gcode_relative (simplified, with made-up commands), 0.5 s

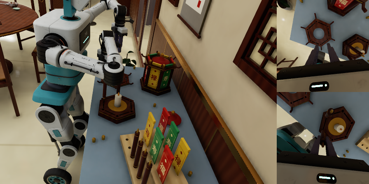R 273 -31 201, 0 0 -100, 69 -72 0, 21. L 299 250 274, 0 0 -100, 64 -77 0, 35. Base. Camera 431 -1027 834, 4 82 -57, 99 5 15

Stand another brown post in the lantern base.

T1 G91 G1 X0.0 Y-0.5 Z-12.5 A0.0 B0.0 C0.0 S0.2
